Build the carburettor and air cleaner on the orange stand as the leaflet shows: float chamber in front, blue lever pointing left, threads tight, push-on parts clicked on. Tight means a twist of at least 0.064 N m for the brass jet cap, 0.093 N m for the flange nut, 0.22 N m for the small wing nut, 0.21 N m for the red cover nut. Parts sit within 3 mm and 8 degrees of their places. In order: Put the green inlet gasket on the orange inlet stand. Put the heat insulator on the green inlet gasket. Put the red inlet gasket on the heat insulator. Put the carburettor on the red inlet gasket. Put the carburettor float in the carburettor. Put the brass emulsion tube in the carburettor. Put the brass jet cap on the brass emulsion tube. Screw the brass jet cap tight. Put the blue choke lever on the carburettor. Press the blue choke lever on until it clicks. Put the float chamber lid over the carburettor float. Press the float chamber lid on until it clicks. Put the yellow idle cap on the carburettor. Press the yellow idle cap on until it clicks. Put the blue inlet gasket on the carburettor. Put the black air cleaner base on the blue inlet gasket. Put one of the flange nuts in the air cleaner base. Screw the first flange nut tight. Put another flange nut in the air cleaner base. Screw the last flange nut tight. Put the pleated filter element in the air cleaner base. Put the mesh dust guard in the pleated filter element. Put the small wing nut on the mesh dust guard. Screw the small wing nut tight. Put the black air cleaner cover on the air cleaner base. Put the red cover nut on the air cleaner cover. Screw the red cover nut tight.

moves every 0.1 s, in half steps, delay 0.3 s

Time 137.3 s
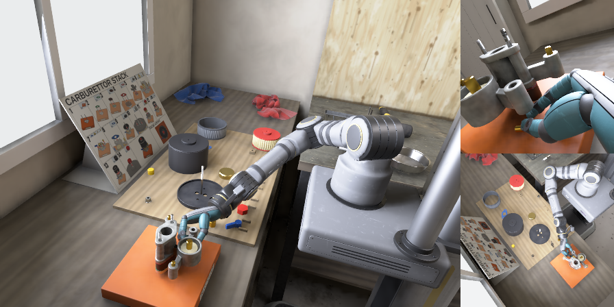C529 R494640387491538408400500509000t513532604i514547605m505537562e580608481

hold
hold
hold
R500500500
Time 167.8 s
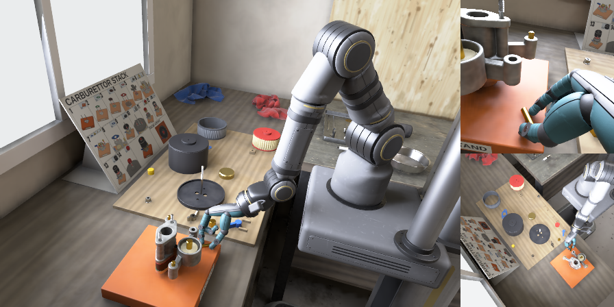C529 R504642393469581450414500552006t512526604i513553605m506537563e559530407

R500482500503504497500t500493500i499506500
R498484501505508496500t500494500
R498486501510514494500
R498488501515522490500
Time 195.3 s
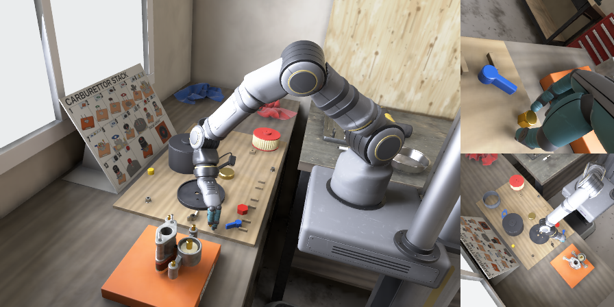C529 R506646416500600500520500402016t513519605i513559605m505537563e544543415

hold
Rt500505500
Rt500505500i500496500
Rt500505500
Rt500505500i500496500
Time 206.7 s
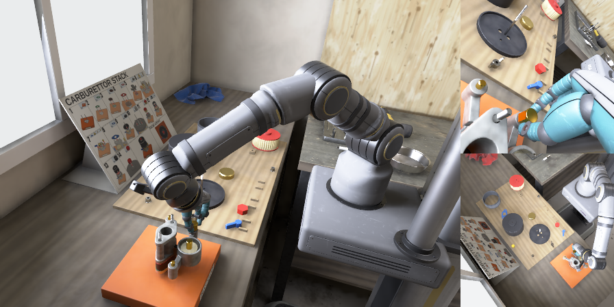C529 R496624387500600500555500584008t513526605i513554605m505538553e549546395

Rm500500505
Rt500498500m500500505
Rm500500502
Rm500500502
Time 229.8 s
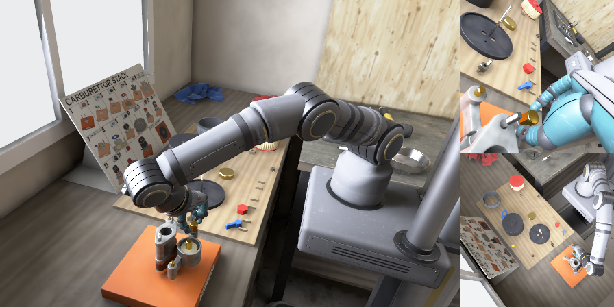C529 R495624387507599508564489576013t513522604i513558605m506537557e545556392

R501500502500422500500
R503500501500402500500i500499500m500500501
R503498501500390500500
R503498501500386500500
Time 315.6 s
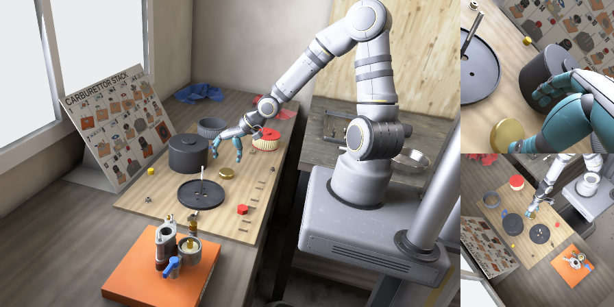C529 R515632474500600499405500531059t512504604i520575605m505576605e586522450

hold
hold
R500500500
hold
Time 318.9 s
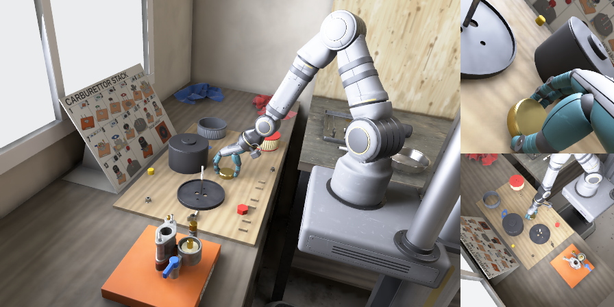C529 R516646476500600500405500531045t513511604i520568605m505568605e576530459

hold
hold
R500480500500498500500
R499458496500494500500
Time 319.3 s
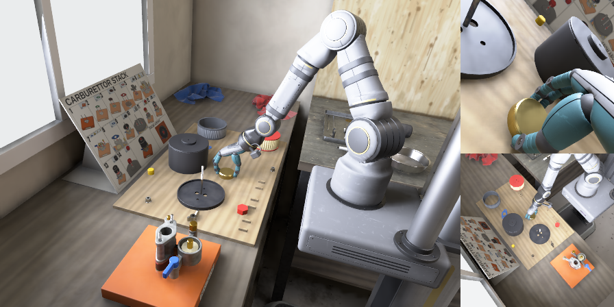C529 R516646476500600500405500531044t513511604i520567605m505568605e576530459

R496428484498486501500
R491408467500478500500
R487400439500470500500
R481406408502464499500
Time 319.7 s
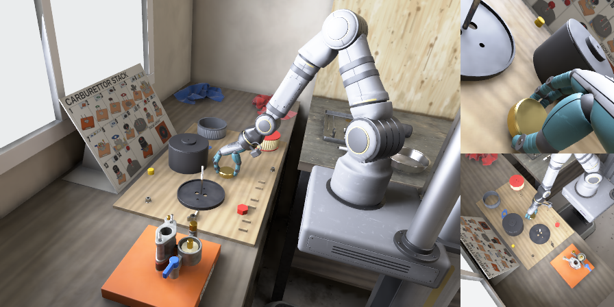C529 R516644476500600500405500531044t513511604i521567605m506568605e577529458

R476420383500460500500
R474436366500460500500
R470448357500460500500
R470458353500460500500
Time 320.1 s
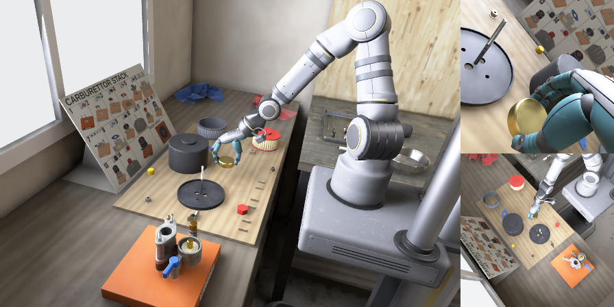C529 R514630468500600500402500517044t512511604i521567605m506568605e589523453

R469462349498460501500
R469462349498458501500
R469462349497458499500
R467460350498458501500
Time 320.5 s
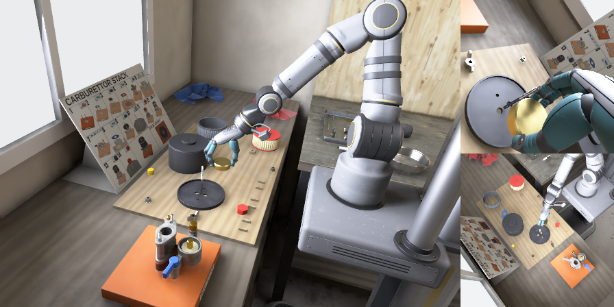C529 R510621447500600501400500496044t512511604i521567605m506568605e593520448

R468462352498460501500
R470462351498460501500
R470462351498460501500
R470464351498460501500
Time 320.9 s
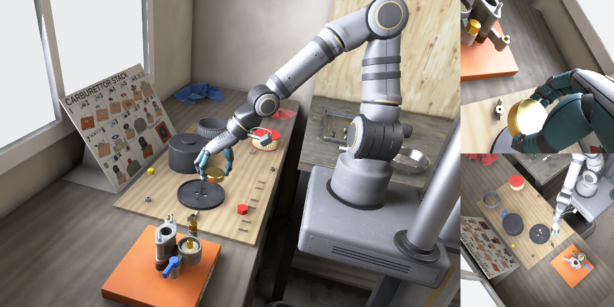C529 R505615424500600501403501475044t512511604i521567605m506568605e589519445

R470472351498460501500t502514498
R468486353500460500500
R472514369500462500500
R477540391500466500500
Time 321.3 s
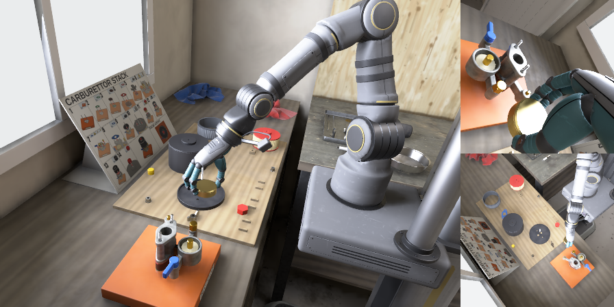C529 R500609400500600501411500455044t512511604i521567605m506568605e582520442

R487558428500472500500
R494560457498478501500
R499544481
hold
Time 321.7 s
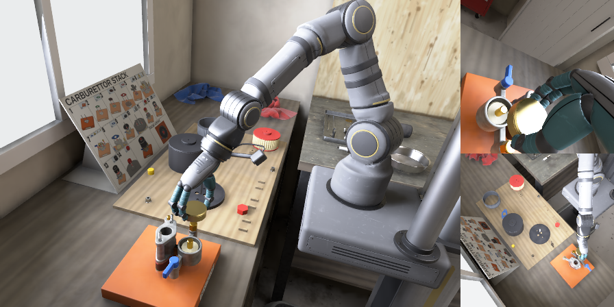C529 R495609380500600501422501437044t513511604i521567605m506568605e569524439

R500508500
hold
hold
hold
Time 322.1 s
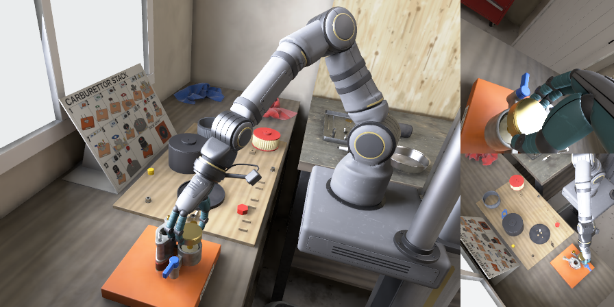C529 R494617374500600500428500430044t513511604i521567605m506568605e561528438

hold
R501498502
R501496504
hold
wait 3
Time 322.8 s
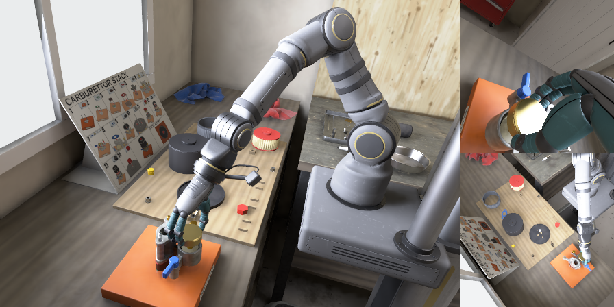C529 R494617374500600500428500430044t513511604i521567605m506568605e561528438

R499500503
R499502503
R501506502t500514498i498493499m500493499
R501510502
R501512502
R501514502
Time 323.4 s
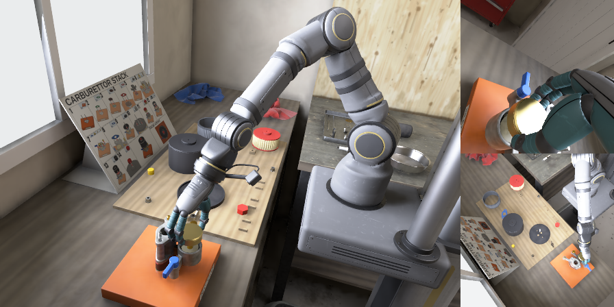C529 R494617374500600500428500430044t513511604i521567605m506568605e561528438

R501514502
R501514502
R501514502
R499514503
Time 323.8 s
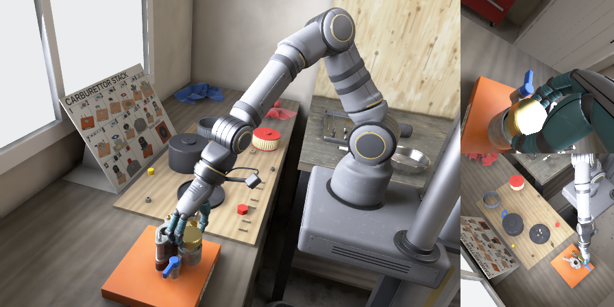C529 R495619374500600500428500430044t513511604i519567605m506568605e560528437

R499512503
hold
hold
hold
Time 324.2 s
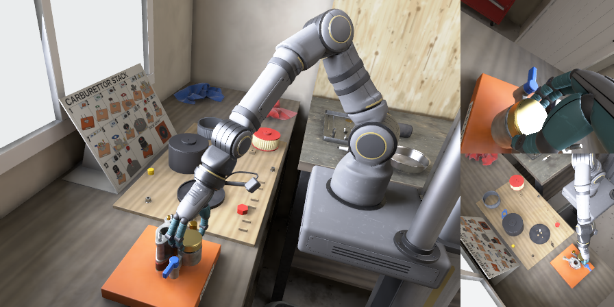C529 R495622374500600500428500430044t513511604i519567605m506568605e559529437

hold
Rt500507499i500497500m500496499
Rt499500500i500499500m500499500
Rt500499500i500501500m500501500
Rt500499500i500502500m500502500
Rt500499500i500503500m500503500
Rt500498500i500503500m500503500
Rt500493500i500506500m500506500
Rt500494500
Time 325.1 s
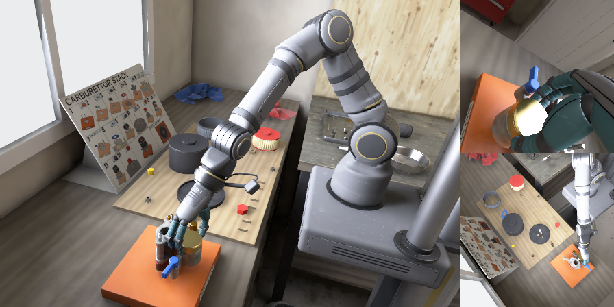C529 R495622374500600500428500430047t513509604i520569605m506569605e559529436

hold
Rt500499500
R501496502
R501490502
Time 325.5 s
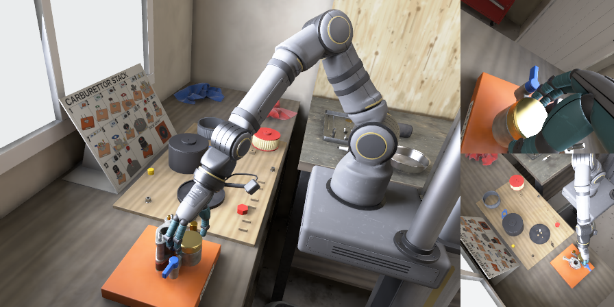C529 R495623374500600500428500430058t513504604i520574605m506574605e559529436

R501482502
R501474502
R501472502
hold
R500488500
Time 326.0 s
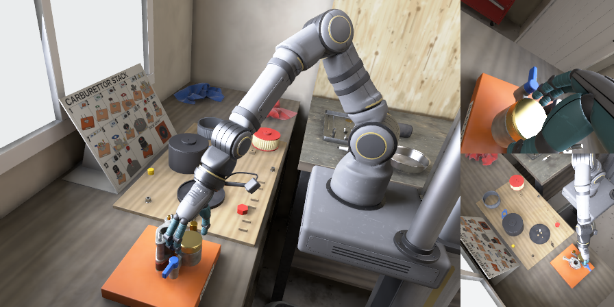C529 R495622374500600500428500430060t513503604i520575605m506576605e559529437

hold
hold
hold
Rt500503500i500496500m500497500
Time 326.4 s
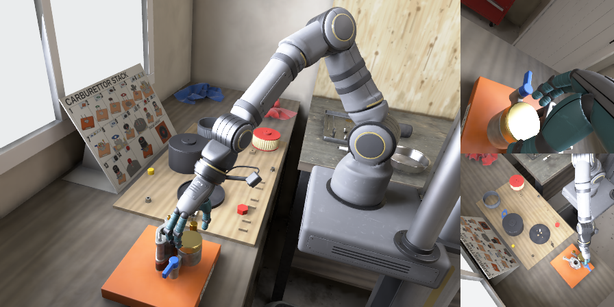C529 R495618374500600500428500430060t513503604i520575605m506576605e561528438

Rt500509500i500491500m500492500
Rt500512500i500487500m500488500
Rt500512500i500488500m500488500
Rt500511500i500488500m500488500
Rt500510500i500488500m500488500
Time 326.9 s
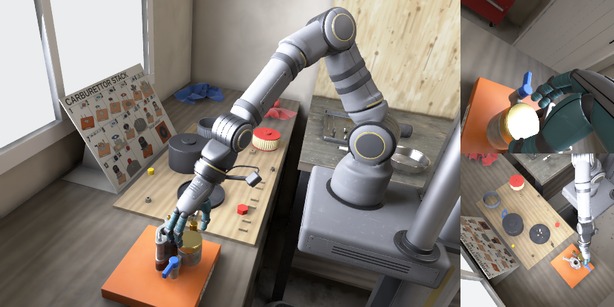C529 R495618374500600500428500430050t513508605i520569605m506571605e561528438

Rt500510500i500490500m500489500
R499498503t500509500i500495500m500495500
Rt500504500i500497500m500496500
Rt500502500i500499500m500499500
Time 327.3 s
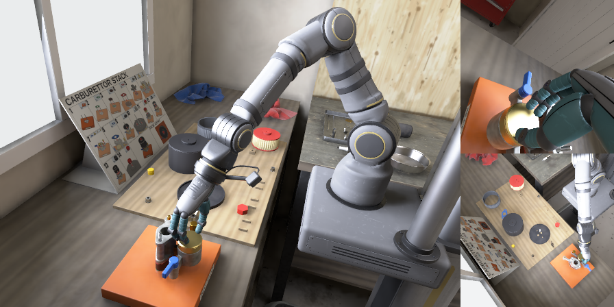C529 R495618374500600500428500430025t513519605i520556605m506557605e561528438

Rt500503499i500497499m500496499
Rt499502500i500499500m500499500
R501500502
R501502502i500501500
R501504502
hold
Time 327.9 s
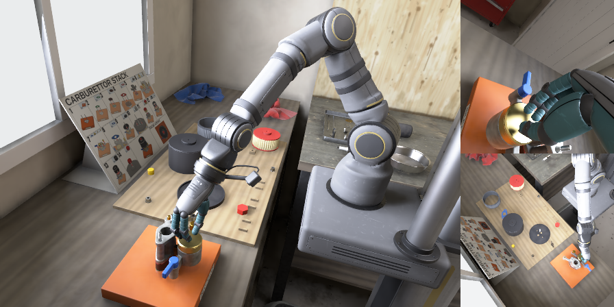C529 R494618374500600500428500430008t513528604i520549605m506549605e561528438

hold
hold
hold
R499502503
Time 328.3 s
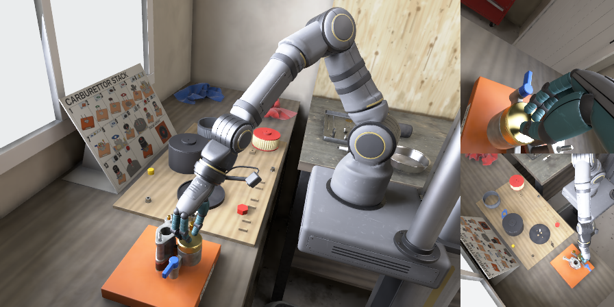C529 R495618374500600500428500430009t512528605i520550605m506550605e561528438

R498508501
R498514501
R499516503
R499520503
R499520503
R499520503t500501500m500502501
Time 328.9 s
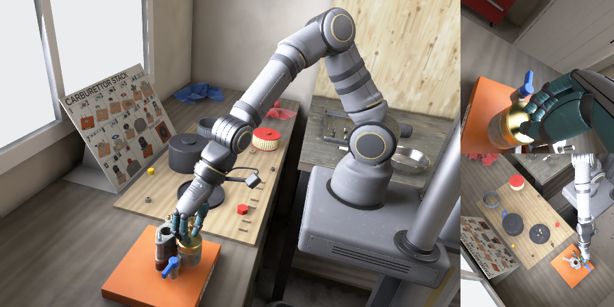C529 R494619374500600500428500430009t513528605i520550605m506549605e560528437

R499522503
hold
hold
Rt500501500
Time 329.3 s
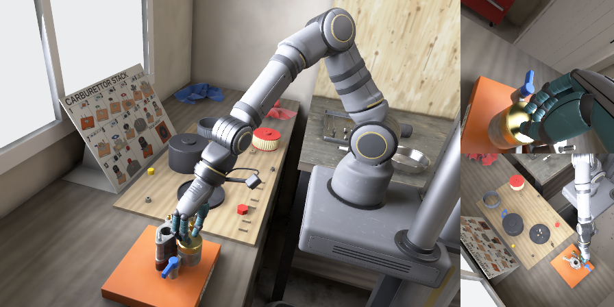C529 R495619374500600500428500430009t513528605i520550605m506549605e560528437

Rm499502501
Ri500500501
hold
Rt501501500m500503501
R500518504
R500512504i500502500
R500500504t501502499m501502501
R499482503
R499470503t501496500i500508501m501508501
R499464503t500488500i500513500m500514500
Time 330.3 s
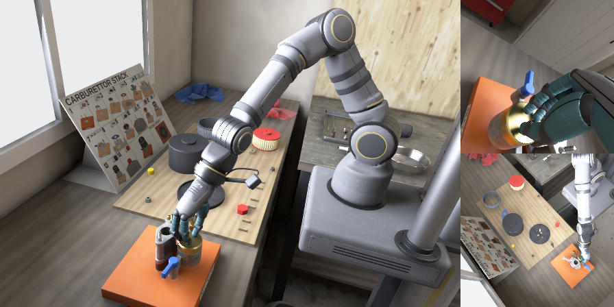C529 R495619374500600500428500430009t512528605i520549605m505550605e560528437

R501472502t500487501i500512500
Rm500506499
Ri500502500
hold
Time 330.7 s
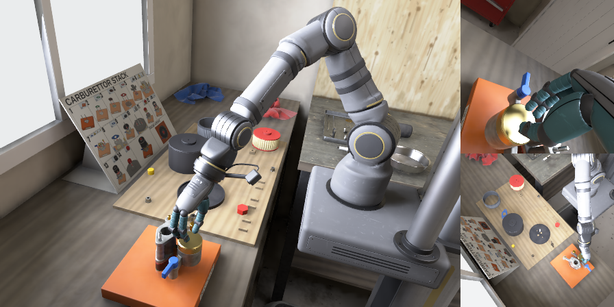C529 R494616374500600500428500430019t513525604i520556606m506558606e562528438

hold
hold
R497484508500508500500t500503500i500497500m500498501
R494472517500518500500t500505499i500498500m500499500
R487464537500530500500t500509498i500496499m500497499
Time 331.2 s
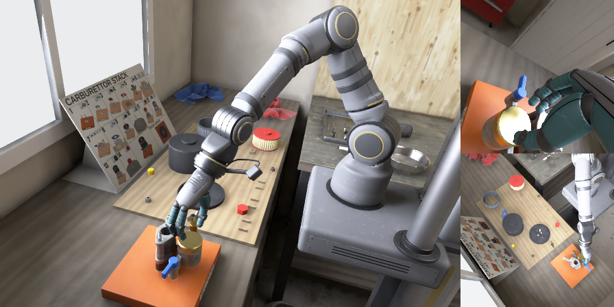C529 R494614374500600500428500430035t513516605i520563606m506564605e562527439

R480470557500540500500t500501500i500499500m500499500
R469484579500548500500t500504499i500497499m500497499
R461496597500556500500t500497501i500500501m500499501
R455508610500564500500m500499500
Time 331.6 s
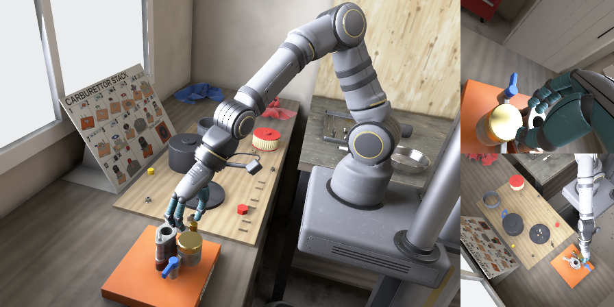C529 R493611377500600500422500437026t513522604i520560605m506561605e565525437

R452518620500570500500i500501500
R452524624500572500500
R449526627500574500500
R449526627501574502500
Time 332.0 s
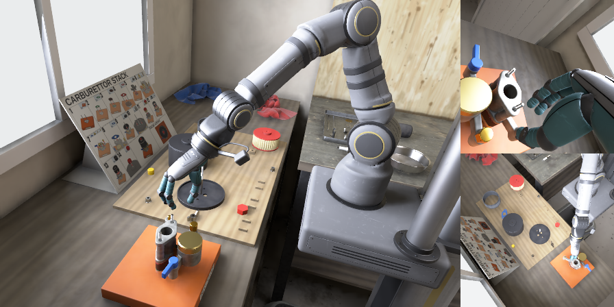C529 R487610392500600500407500463027t513520605i520560606m506560605e570522433

R450528629503574501500
R450530629503574501500
R450530629503574501500
R449530627502574499500e442534499
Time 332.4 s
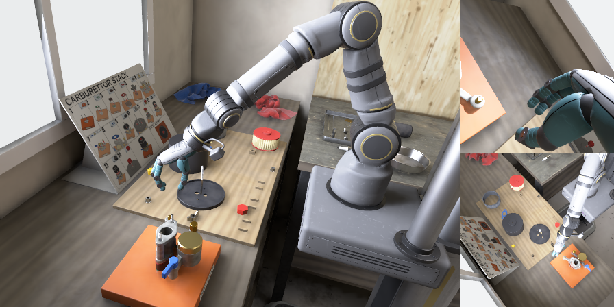C529 R481614408501600499400501497028t513520605i520560605m506560605e569522428

R449530627502574499500e438542507
R449530627500574500500
R449532627501574502500
R451532627501574502500
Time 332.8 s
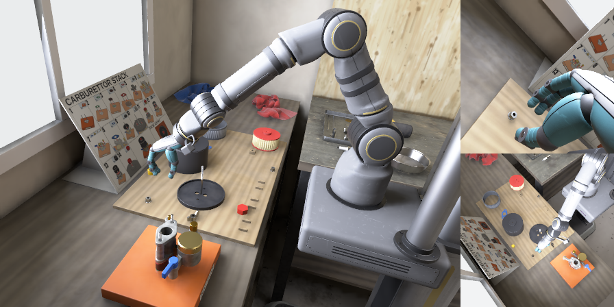C529 R472619430501600499408501540028t513519605i520560605m506560605e562526426

R450534625503574501500
R454538619502572499500
R457542609502566499500
R465548591500558500500
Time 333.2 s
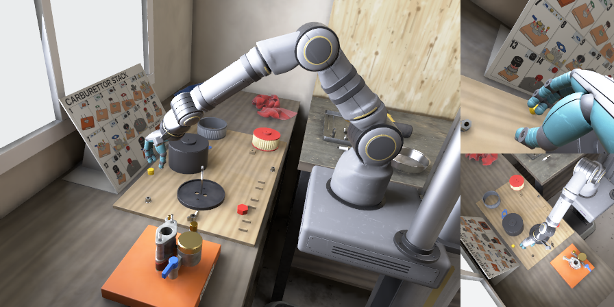C529 R464624450500600499431501573028t513519605i520560605m506560605e552534428

R473550573501550502500
R481552550501542502500
R490548534501534502500
R495534519501522502500
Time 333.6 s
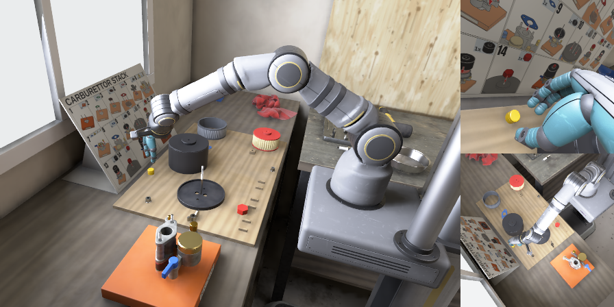C529 R457631466501600499461501592028t513519605i520560605m506560605e541547431

hold
R499506503
R500502500500502500500
hold
